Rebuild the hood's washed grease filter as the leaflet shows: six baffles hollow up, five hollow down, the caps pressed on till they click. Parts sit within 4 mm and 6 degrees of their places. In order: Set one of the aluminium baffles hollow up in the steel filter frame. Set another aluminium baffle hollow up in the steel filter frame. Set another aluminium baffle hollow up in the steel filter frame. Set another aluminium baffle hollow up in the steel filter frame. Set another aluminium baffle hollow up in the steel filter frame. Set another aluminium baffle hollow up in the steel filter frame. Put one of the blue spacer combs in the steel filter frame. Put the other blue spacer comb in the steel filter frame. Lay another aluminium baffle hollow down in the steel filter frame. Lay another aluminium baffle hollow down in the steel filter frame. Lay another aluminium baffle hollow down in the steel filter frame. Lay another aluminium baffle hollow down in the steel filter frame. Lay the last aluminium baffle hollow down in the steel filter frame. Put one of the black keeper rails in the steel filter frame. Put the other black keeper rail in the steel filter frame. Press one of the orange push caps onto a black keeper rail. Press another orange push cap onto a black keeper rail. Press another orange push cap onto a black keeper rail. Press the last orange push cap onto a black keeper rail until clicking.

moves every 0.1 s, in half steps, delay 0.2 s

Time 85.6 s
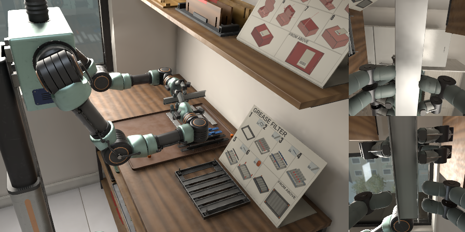C532 R505668552460498592499600502033t500475630i512525631m488525630e455666466 L517668556540500409499400499023t500521629i512481630m488481630e421658578

hold
R498498499
hold
Rt500505500i500495500m500495500
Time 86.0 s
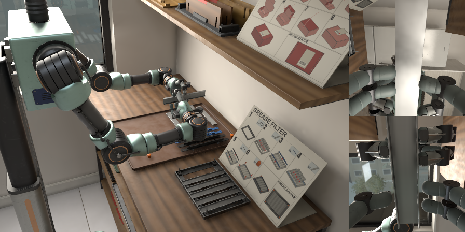C532 R504668554460498592499600502033t500475630i512525631m488525630e455666467 L517668556540500408499400499023t500521629i512481630m488481630e421658578

hold
Ri500495500m500495500
Rt500498500i500495500m500498500
Rt500500498i500499499
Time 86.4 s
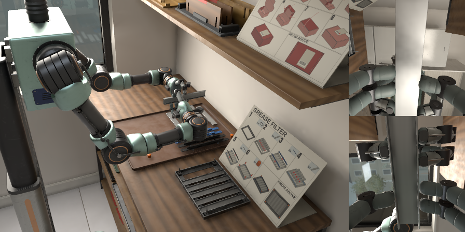C532 R504668554460498592499600502026t500478630i512521631m488521631e455666467 L517668557540500408499400499023t500521629i512481630m488481630e421658578

Rt500504497i500497498m500497498
Rt500508496i500495497m500495497
Rm500494498
Rt500508497i500493498m500494498
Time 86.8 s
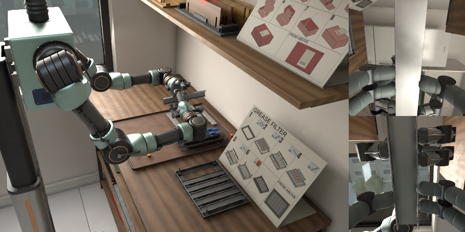C532 R504668554460498592499600502025t500478629i512520630m488520630e455666467 L517668556540500408499400499023t500521629i512481630m488481630e421658578

hold
Rm500493498
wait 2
Lt500497499i500503499m500503499
Lt500500499i500501500m500501500
Lt500501500i500499500m500498500
